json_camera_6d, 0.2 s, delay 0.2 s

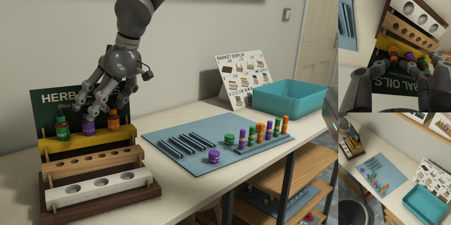R -160 -24 783, -30 82 48, -63 21 -75, 25, tips 0 -25 176, 30 97 175, 0 23 178, -30 96 176. Base. Camera 475, 0 -94 -34
{"arm": {"position": [-0.160, -0.024, 0.783], "rotation": [0.714, 0.527, -0.460, -0.634, 0.208, -0.745], "gripper": 0.025, "thumb": [0.000, -0.025, 0.176], "index": [0.030, 0.097, 0.175], "middle": [0.000, 0.023, 0.178], "ring": [-0.030, 0.096, 0.176]}, "base": [0.000, 0.000, 0.000]}

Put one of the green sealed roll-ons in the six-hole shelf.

{"arm": {"position": [-0.141, -0.062, 0.776], "rotation": [0.683, 0.523, -0.510, -0.673, 0.180, -0.717], "gripper": 0.031, "thumb": [0.000, -0.028, 0.176], "index": [0.030, 0.123, 0.158], "middle": [0.000, 0.026, 0.178], "ring": [-0.030, 0.123, 0.158]}, "base": [0.000, 0.000, 0.000]}
